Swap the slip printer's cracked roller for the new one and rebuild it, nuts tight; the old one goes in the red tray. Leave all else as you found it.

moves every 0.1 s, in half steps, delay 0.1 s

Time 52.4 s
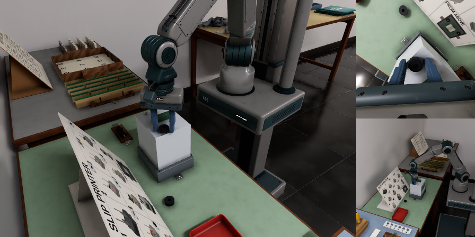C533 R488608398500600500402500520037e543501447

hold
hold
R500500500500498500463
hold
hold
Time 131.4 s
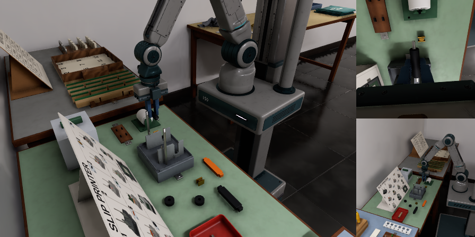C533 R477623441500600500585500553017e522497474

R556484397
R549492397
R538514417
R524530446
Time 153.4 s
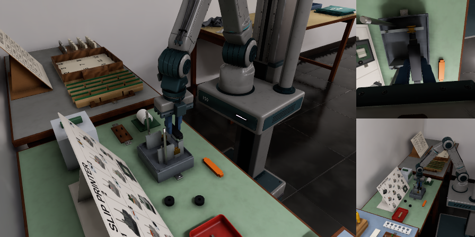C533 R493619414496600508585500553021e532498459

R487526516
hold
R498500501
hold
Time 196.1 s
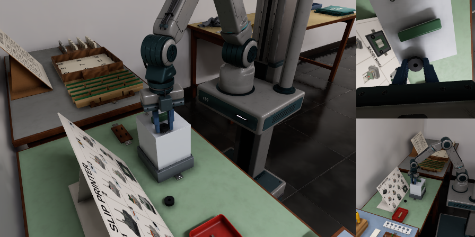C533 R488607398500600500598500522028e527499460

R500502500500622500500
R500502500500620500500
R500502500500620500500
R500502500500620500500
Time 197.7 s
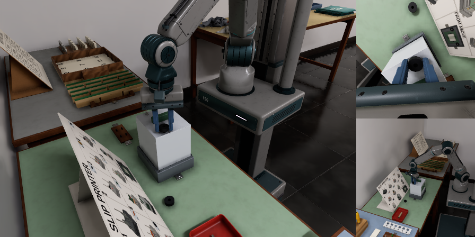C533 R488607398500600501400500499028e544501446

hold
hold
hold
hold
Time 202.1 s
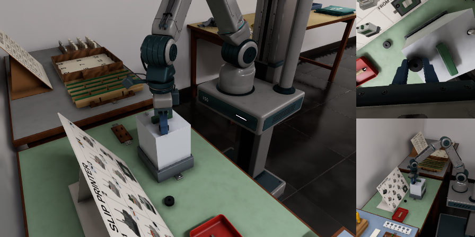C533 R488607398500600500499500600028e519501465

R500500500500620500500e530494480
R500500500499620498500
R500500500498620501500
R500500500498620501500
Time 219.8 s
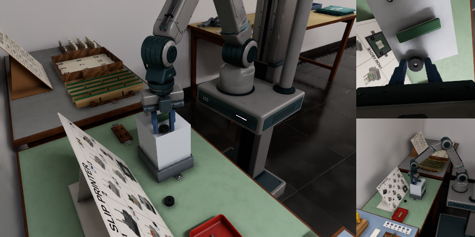C533 R488608398500600500592500539037e526499460

R500500500501380502500
R500500500500380500500
R500500500502380499500
R501500502500406500500
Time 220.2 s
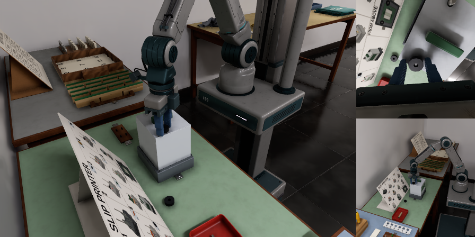C533 R488608398500600500533500594037e521500463

R500500500500450500500
hold
hold
hold
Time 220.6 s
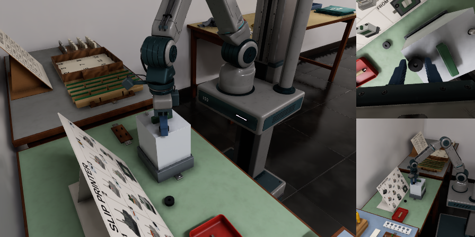C533 R488608398500600500490500599037e518501465

R500500500500500500463
hold
hold
hold
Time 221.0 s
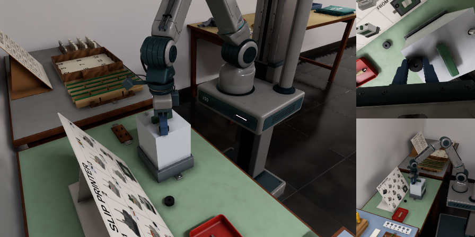C533 R488608398500600500490500600028e518501465

R500500500500508500500
R500500500500548500500
R500500500500590500500
R500500500500614500500
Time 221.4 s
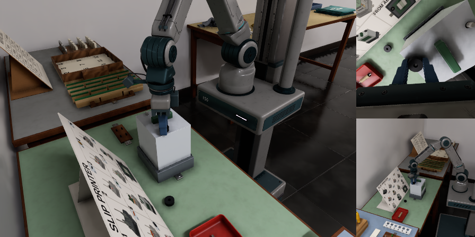C533 R488608398500600500511500599028e519501465

R500500500500620500500
R500500500500620500500
R500500500500620500500
R500500500498620501500
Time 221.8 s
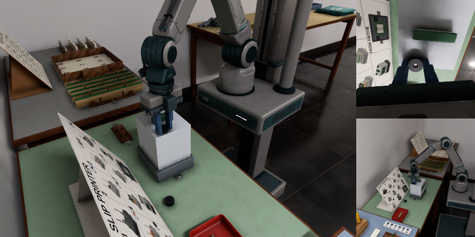C533 R488608398500600500581500559028e524500461

R500500500498620501500
R500500500498620501500
R500500500498620501500
R499500498498620501500
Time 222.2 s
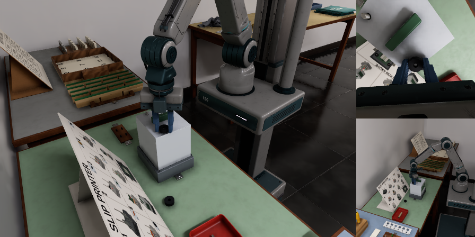C533 R488608398500600500598500479028e528499458

R499500498498618501500
R499500498498618501500
R499500498498620501500e528500481
R499500498498620501500
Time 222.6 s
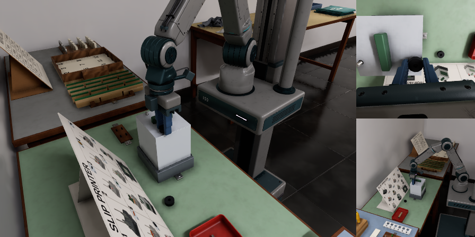C533 R488608398500600500551500414028e532499455

R499500498498620501500
R500498500498620501500
R500498500498616501500
R500498500498596501500
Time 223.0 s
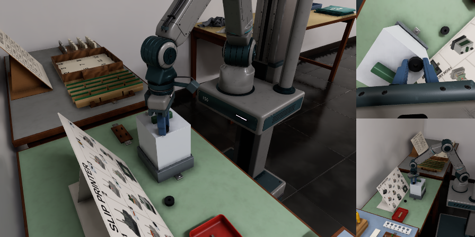C533 R488608398500600501470501405028e537500451

R500498500498574501500
R500498500498560501500
R500498500498558501500
R500498500498560501500
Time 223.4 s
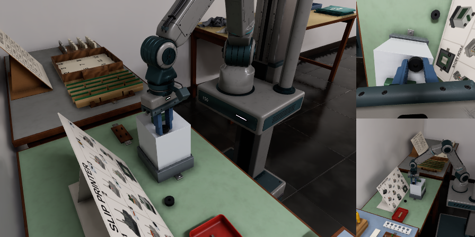C533 R488608398500600501427501432028e540500449

R500498500498560501500
R500498500498560501500
R498498501500560500500
R498498501500562500500
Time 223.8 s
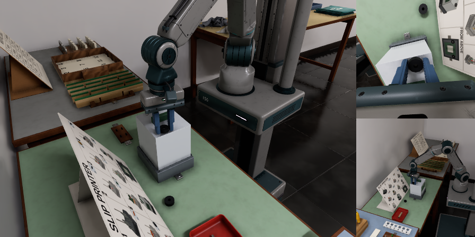C533 R488608398500600500406500465029e542501447

R500500500500560500500
R500500500500560500500
R500500500500554500500
R501500502500538500500
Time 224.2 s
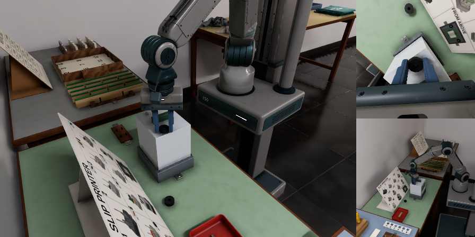C533 R488608398500600500400500505029e545502445

R500500500
hold
hold
R500500500500502500515
hold
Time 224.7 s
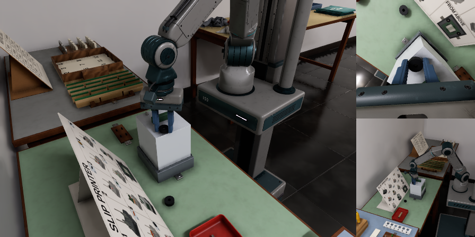C533 R488608398500600500401500515029e546502444

hold
hold
hold
hold
R501472502500498500500
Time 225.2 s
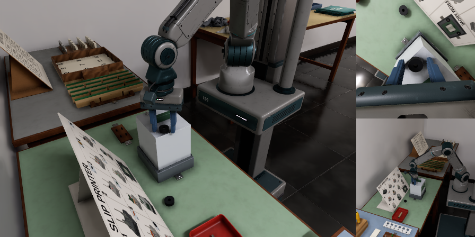C533 R488608398500600500401500516044e546502444

R504444499500490500500
R512432492500460500500
R522444485500426500500
R528474481500402500500
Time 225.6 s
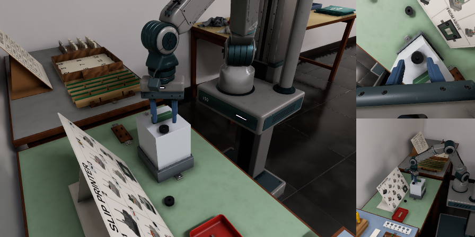C533 R489598397500600500400500498044e547499449

R532502479500392500500
R532526479500390500500
R530536477500388500500
R529542478500388500500
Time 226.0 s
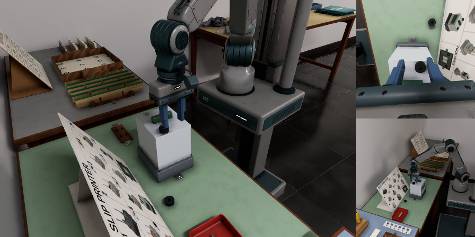C533 R496599392500600500428500431044e546498452

R528544477501388502500
R523546477501388502500
R520546477500386500500
R512546478500386500500
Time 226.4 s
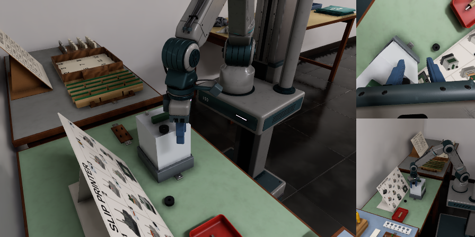C533 R501608388499600500499500400044e543500449

R508546476500388500500
R502546474500388500500
R497546473500386500500
R490546475500386500500
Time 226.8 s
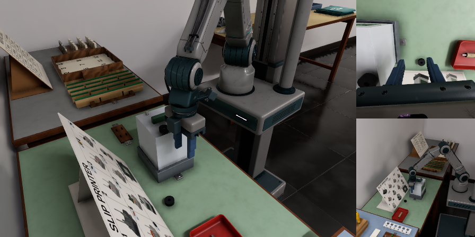C533 R502618383500600500570500429044e536504445

R487546473500388500500
R482546473500388500500
R478546471500388500500
R475548473500388500500
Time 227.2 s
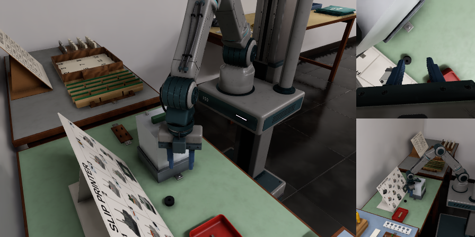C533 R499627377501600500600499500044e526511441

R472548473500388500500
R472550473498386501500
R474552472498390501500
R477556477500404500500
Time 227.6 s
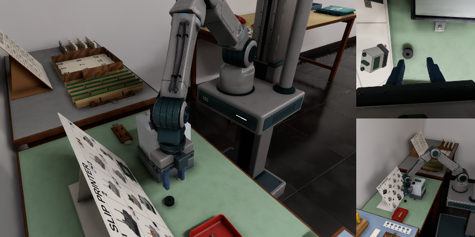C533 R494637372501600500570500571044e514520438

R480552482500424500500
R489534491498456501500
hold
R502500499498498501500
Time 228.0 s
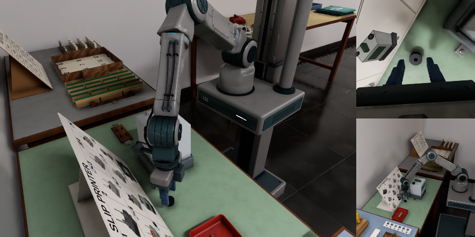C533 R491646368500600500532500595044e506530435

R502498499500500500500
R500500500
hold
R501506502
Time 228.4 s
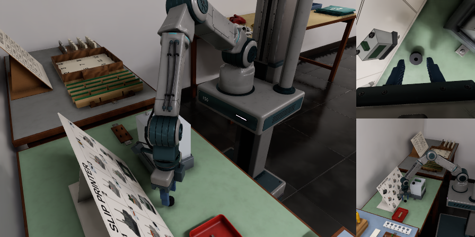C533 R491646368500600500532500595044e506530435

R500520500
R500530500
R500534500
R500526500
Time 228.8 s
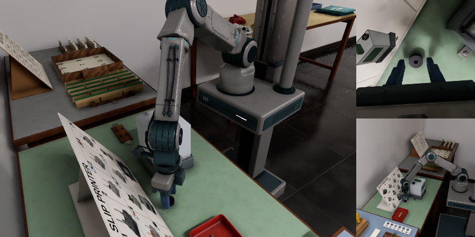C533 R491650368500600500532500595044e505532434

hold
hold
hold
R498500501500500500460
R498500501500500500460
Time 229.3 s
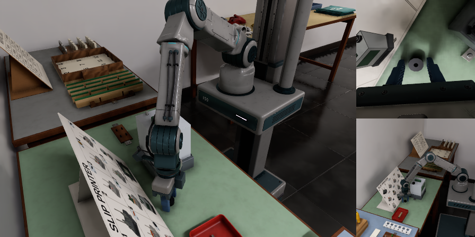C533 R491652368500600500532500595044e505534433

R500500500500500500465
hold
hold
hold
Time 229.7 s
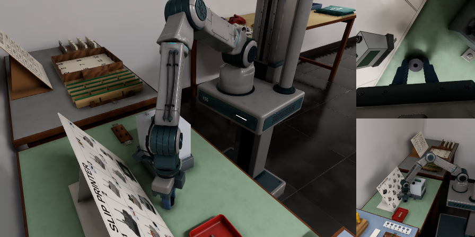C533 R491652368500600500532500595028e505534433

R499472503500496500500
R499440503500492500500
R499408506500488500500
R498394508500484500500e518442538
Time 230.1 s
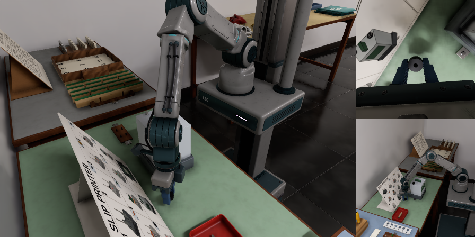C533 R491645369500600500529500596028e505531435

R495384513500482500500
R495382521500480500500
R490386531502478499500
R487392542502476499500
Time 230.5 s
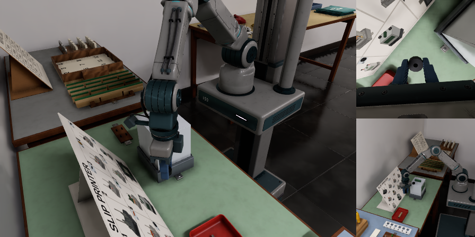C533 R490622372500600499516501599028e509519444

R481402558502476499500
R476414572500478500500
R470436588500478500500
R466456600502478499500
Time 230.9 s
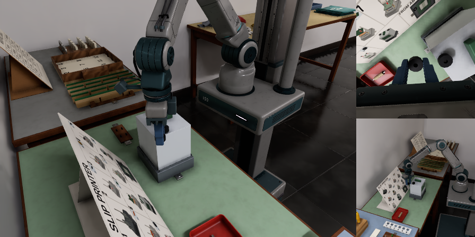C533 R486602384500600499499501600028e512508458

R463476609502480499500
R462490612502482499500
R462502612500482500500
R463512607500480500500
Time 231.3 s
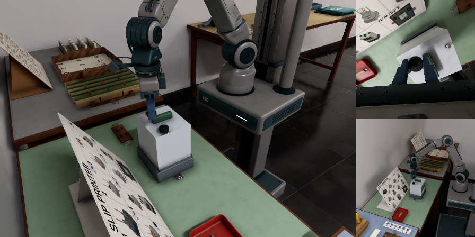C533 R478598406500600500485500599028e516500473

R472524587500482500500
R481534561503484501500
R490526531
hold
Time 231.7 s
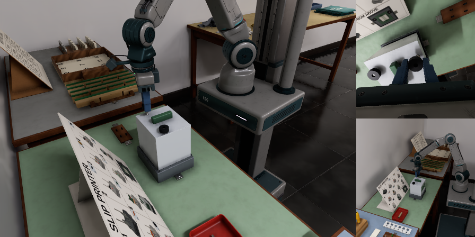C533 R473603422500600500473500596028e517497482

R498500501500500500500
hold
hold
R500506500
R500512500
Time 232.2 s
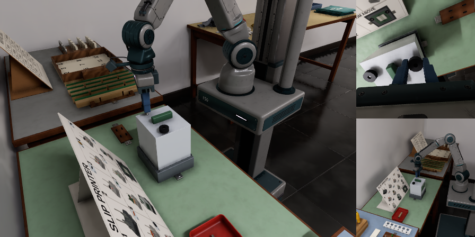C533 R473604422500600500473500596028e516498483

R500518500
R500518500
R500512500
R500506500
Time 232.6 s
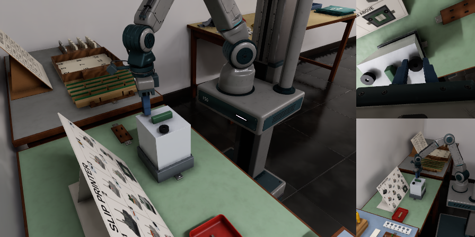C533 R473607422500600500473500596028e515499482

hold
hold
R500504500500546500500
R500504500500594500500
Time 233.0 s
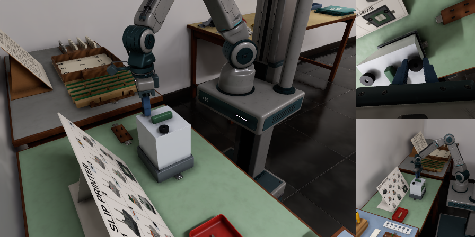C533 R473607422500600500475500597028e515499482

R500504500500618500500
R500504500500620500500
R500504500500622500500
R500504500500622500500
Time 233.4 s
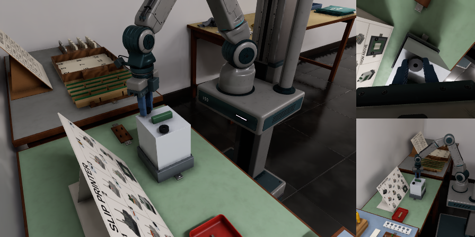C533 R473607422500600500552500586028e518497478

R500504500500622500500
R500504500498622501500
R501504502498622501500
R501504502498620501500
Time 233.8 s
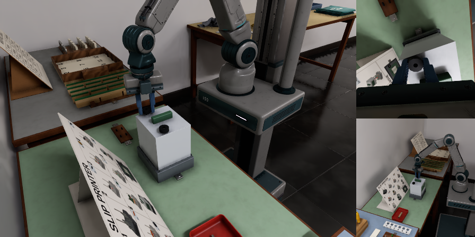C533 R473607422500600500598500518028e522497474

R501504502500620500500
R501504502500622500500
R501504502500622500500
R501502502500622500500
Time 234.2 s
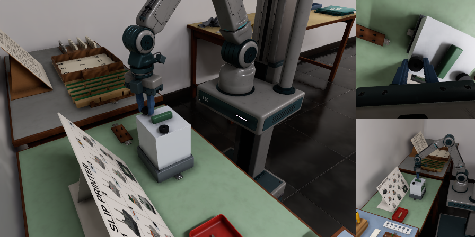C533 R472607422500600500580500440028e525496471

R501502502500622500500
R501502502498622501500
R501502502498620501500
R501502502500620500500
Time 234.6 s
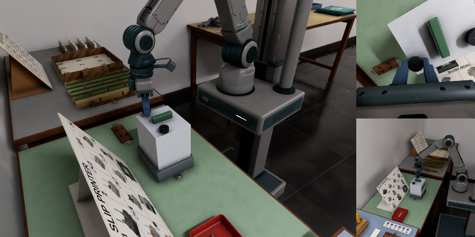C533 R472607422500600500508500400028e528496467

R502500499499620498500
R502500499497620499500
R502500499497620499500
R502500499497620499500
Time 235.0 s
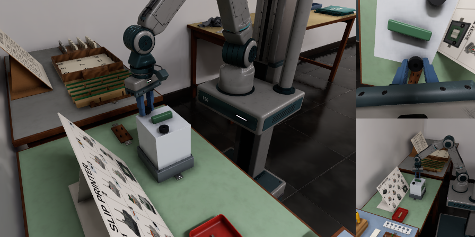C533 R472607422500600501431500427028e531496464

R502500499498620501500
R500498500498620501500
R500498500498620501500
R500498500498612501510
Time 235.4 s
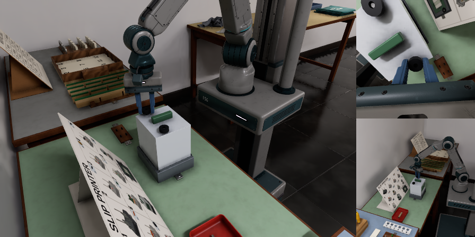C533 R472607422500600501400500503028e533497460

R500498500498574501509
R500500500498524501500
R500500500500460500500
R500500500500410500500
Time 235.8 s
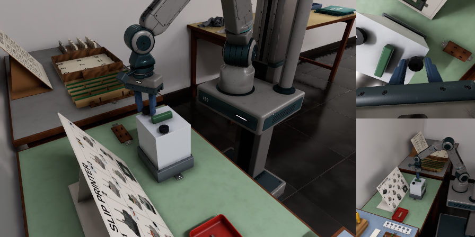C533 R473607422500600500409500541037e535497457

R500500500500384500500
R500500500500380500500
R500500500501380502500
R500500500501380502500
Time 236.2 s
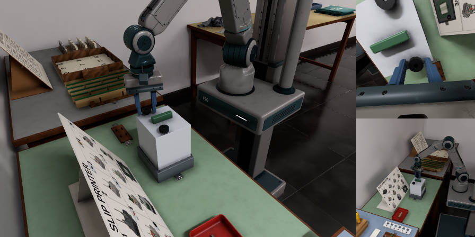C533 R473607422500600500407500464037e533497461

R501500502500380500500
R498500501500380500500
R498500501500380500500
R500500500500380500500
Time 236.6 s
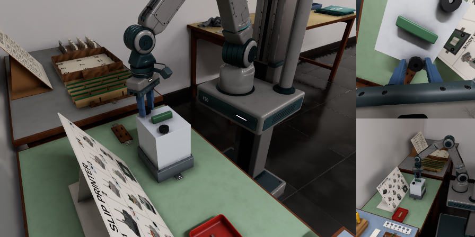C533 R473607422500600500464500407037e530496465

R500500500502380499500
R500500500501380502500
R500500500500382500500
R500500500500382500500
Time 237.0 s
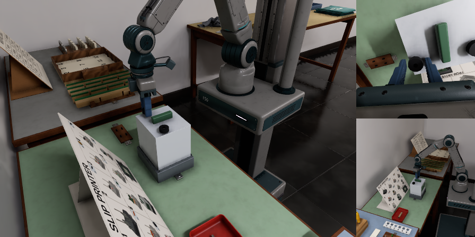C533 R473607422500600500546500411037e527496468

R500500500502380499500
R500500500501380502500
R500500500500380500500
R501500502500380500500
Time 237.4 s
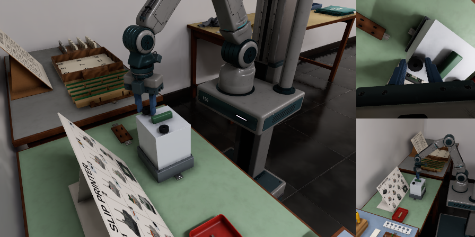C533 R473607422500600500597500474037e525496471

R500500500500380500500
R500500500501380502500
R500500500501382502500
R500500500500382500500
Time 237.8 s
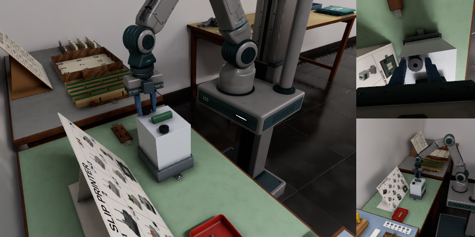C533 R473607422500600500584500555037e522497475

R501500502502380499500
R498500501502380499500
R500500500500380500500
R500500500500388500500
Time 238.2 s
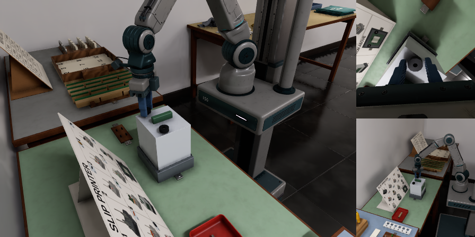C533 R473607422500600501516499599037e518498478

R500500500500426500500
R500500500500470500500
hold
hold
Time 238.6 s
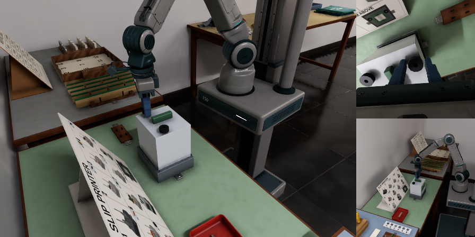C533 R473607422500600500472500596037e515498481

hold
R500500500500500500463
R500500500
hold
